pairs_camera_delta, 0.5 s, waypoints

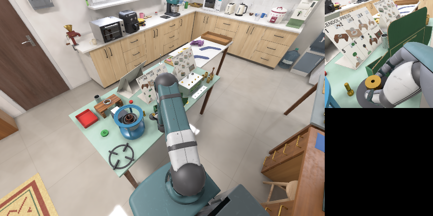R -66 58 1047, -63 11 77, 55 -63 55, 12, tips 15 27 124, 15 63 125, 7 44 63. Base. Camera 1063, 0 -66 -76

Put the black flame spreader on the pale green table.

position x=+31 y=+95 z=+106 rotation rx=-0.5 ry=+2.3 rz=+2.0 grip=-12 thumb thumb_x=+1 thumb_y=+16 thumb_z=-4 index index_x=+2 index_y=-15 index_z=-5 middle middle_x=+0 middle_y=+0 middle_z=+0
